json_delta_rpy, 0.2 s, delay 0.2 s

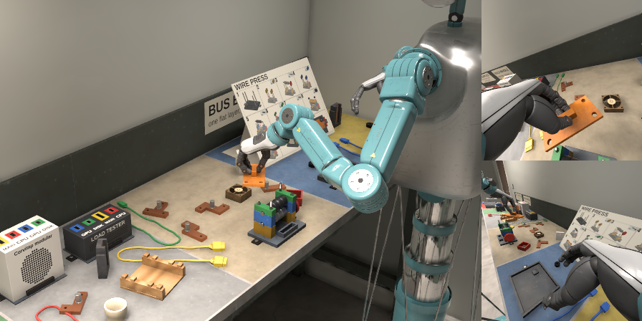R 333 -173 192, -29 50 -82, 87 50 0, 72, tips 15 3 124, 24 90 126, 7 90 125. L 391 386 178, 17 -22 -96, -81 -59 -1, 8, tips 16 -35 124, 24 -58 126, 6 -58 125. Base. Camera -578 1691 1002, 55 -71 -44, -79 -62 1

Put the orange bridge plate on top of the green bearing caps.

{"right": {"grip": 0.76}, "left": {"position": {"x": -6.4, "y": -0.9, "z": 1.7}, "rotation": {"roll": 0.1, "pitch": 0.1, "yaw": -7.0}, "grip": 0.00}}
